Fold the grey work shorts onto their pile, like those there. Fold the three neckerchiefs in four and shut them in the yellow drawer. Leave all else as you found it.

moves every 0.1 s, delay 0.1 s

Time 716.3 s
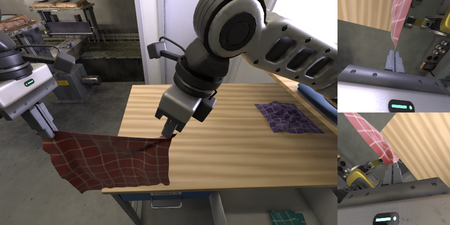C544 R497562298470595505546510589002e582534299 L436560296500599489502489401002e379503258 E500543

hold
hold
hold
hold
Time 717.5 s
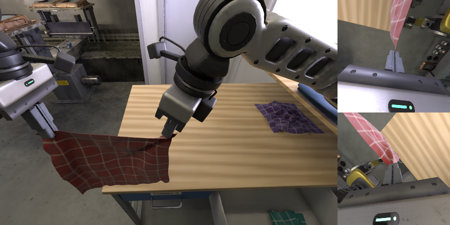C544 R497562298470595505546510588002e582534299 L437560296500599489502489401002e379503258 E500543

hold
hold
hold
hold
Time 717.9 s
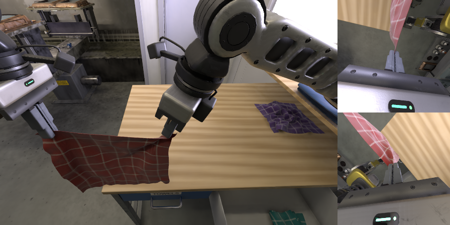C544 R497562298470595505546510588002e582534299 L437560296500599489502489401002e379503258 E500543

hold
hold
hold
hold
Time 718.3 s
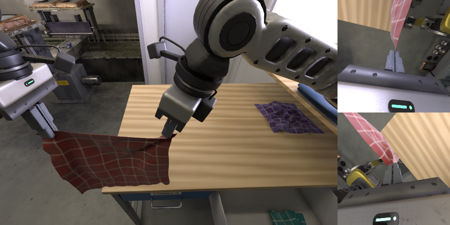C544 R497562298470595505546510588002e582534299 L437560296500599489502489401002e379503258 E500543

hold
R500500499 L500501500
R501501495499500500500 L501504496499500500500
R502503491 L502507490498500500500
R502507487497500500500 L503513485497500500500
R502511484496500500500e503504499 L503518484496500500500e494513501
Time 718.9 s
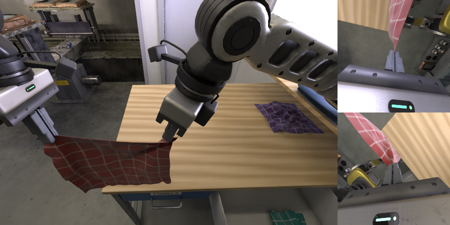C543 R498563294470595503546512588002e582535298 L437563292500599487502487401002e378505258 E500543

R502516487496499500500 L502524487496500499500e495516503
R502521492497499500500 L501527492497500499500e498514505
R501527497497500500500 L501529498498500500500e498515508
R500529503 L500529503e500515510
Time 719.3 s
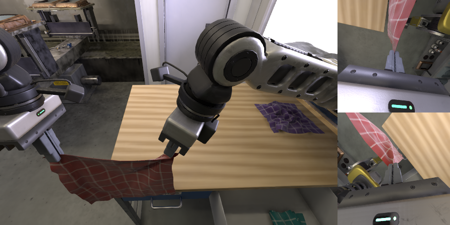C544 R499570290470595499545516588002e584538298 L438573288501598483502483402002e377510259 E500543

R500525512 L500524512
R500518521 L499518521
R499514529 L499514529
R499513534 L499513534
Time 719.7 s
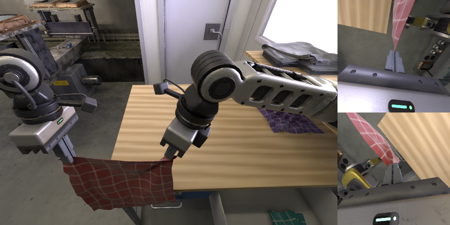C543 R498580296470595498545517588002e585544296 L438582295500598482502482402002e378514264 E500543

R499513535501500500500 L499512535
R499513534 L499513534
R499514531 L499515531e513499518
R499516529502500500500 L499516529502500500500
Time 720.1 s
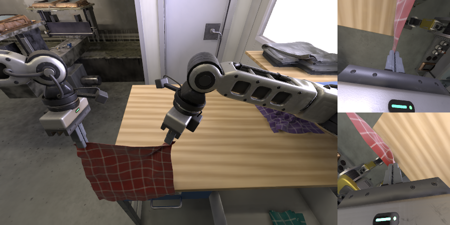C543 R498586311470595498545516588002e584547296 L437588309500598482502482402002e383514273 E500543

R499518528 L499517528
R499518527502500500500 L499518528502501500500
R499518528502500500500 L499518528502500500500
R500518528502500500500 L499518527502500500500
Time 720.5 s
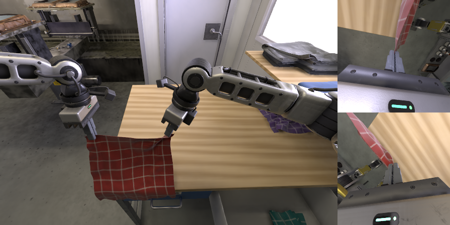C544 R498593323470595500545514588002e582549297 L437595321500599484502484401002e389516280 E500543

R499518527502500500500 L500518527502500500500
R499517527503500500500e492502502 L500517528503500500500
R499516529504500500500 L499516529503500500500
R500515530504501500500 L499516529504500500500
